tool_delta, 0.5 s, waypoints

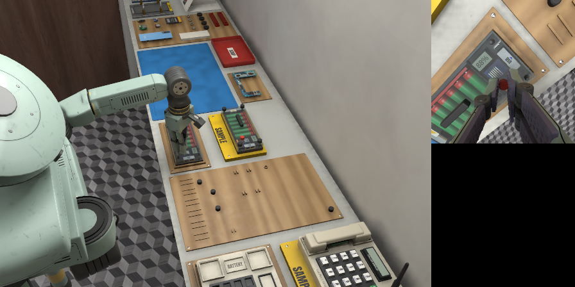R -107 907 1003, 0 100 0, -51 0 -86, 11. Base. Camera 1783, 0 67 75, 100 0 0

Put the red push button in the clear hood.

R500500513500500500489 B500500500
